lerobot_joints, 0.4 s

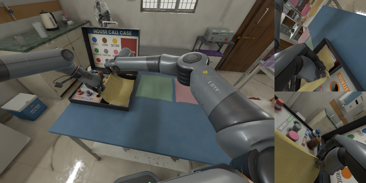R joints 88 30 -92 64 85 -25 3, 766 44 87, 30 3 -95, 56 80 20, 0, tips 17 40 122, 24 55 125, 6 52 124, -14 43 56. L joints 93 67 -92 98 139 -53 -82, 573 118 102, 21 -8 -97, 32 95 -1, 0, tips 16 -36 125, 24 -52 125, 6 -49 125, -14 -43 56. Torso joints 565. Base. Head -11 46. Camera 129 -16 521, 68 -14 -72, -20 -98 0
{"right_j1.pos": 88.3, "right_j2.pos": 29.9, "right_j3.pos": -91.8, "right_j4.pos": 64.1, "right_j5.pos": 85.2, "right_j6.pos": -24.9, "right_j7.pos": 2.6, "right_grip.pos": 0, "right_thumb_x.pos": 17.3, "right_thumb_y.pos": 39.9, "right_thumb_z.pos": 122.3, "right_index_x.pos": 24.2, "right_index_y.pos": 54.8, "right_index_z.pos": 124.8, "right_middle_x.pos": 5.6, "right_middle_y.pos": 52.0, "right_middle_z.pos": 123.8, "right_ring_x.pos": -13.6, "right_ring_y.pos": 42.8, "right_ring_z.pos": 56.3, "left_j1.pos": 92.8, "left_j2.pos": 67.4, "left_j3.pos": -92.2, "left_j4.pos": 97.9, "left_j5.pos": 138.6, "left_j6.pos": -52.8, "left_j7.pos": -82.2, "left_grip.pos": 0, "left_thumb_x.pos": 15.8, "left_thumb_y.pos": -36.0, "left_thumb_z.pos": 124.6, "left_index_x.pos": 23.9, "left_index_y.pos": -51.6, "left_index_z.pos": 125.3, "left_middle_x.pos": 5.6, "left_middle_y.pos": -49.1, "left_middle_z.pos": 124.9, "left_ring_x.pos": -13.5, "left_ring_y.pos": -42.6, "left_ring_z.pos": 56.4, "t1.pos": 564.8, "forward.pos": 0.0, "left.pos": 0.0, "turn_left.pos": 0.0, "pan.pos": -11.5, "tilt.pos": 45.8}

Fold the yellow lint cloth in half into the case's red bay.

{"right_j1.pos": 87.3, "right_j2.pos": 34.1, "right_j3.pos": -92.2, "right_j4.pos": 68.9, "right_j5.pos": 82.9, "right_j6.pos": -23.4, "right_j7.pos": 4.5, "right_grip.pos": 0, "right_thumb_x.pos": 18.6, "right_thumb_y.pos": 50.8, "right_thumb_z.pos": 117.9, "right_index_x.pos": 23.2, "right_index_y.pos": 46.5, "right_index_z.pos": 121.7, "right_middle_x.pos": 5.6, "right_middle_y.pos": 46.1, "right_middle_z.pos": 120.7, "right_ring_x.pos": -13.3, "right_ring_y.pos": 42.0, "right_ring_z.pos": 57.0, "left_j1.pos": 94.1, "left_j2.pos": 65.8, "left_j3.pos": -93.6, "left_j4.pos": 100.7, "left_j5.pos": 135.4, "left_j6.pos": -49.9, "left_j7.pos": -77.9, "left_grip.pos": 0, "left_thumb_x.pos": 18.4, "left_thumb_y.pos": -56.9, "left_thumb_z.pos": 117.4, "left_index_x.pos": 22.9, "left_index_y.pos": -39.7, "left_index_z.pos": 121.3, "left_middle_x.pos": 5.6, "left_middle_y.pos": -40.2, "left_middle_z.pos": 120.6, "left_ring_x.pos": -13.4, "left_ring_y.pos": -42.5, "left_ring_z.pos": 56.5, "t1.pos": 564.7, "forward.pos": 0.0, "left.pos": 0.0, "turn_left.pos": 0.0, "pan.pos": -11.4, "tilt.pos": 45.8}
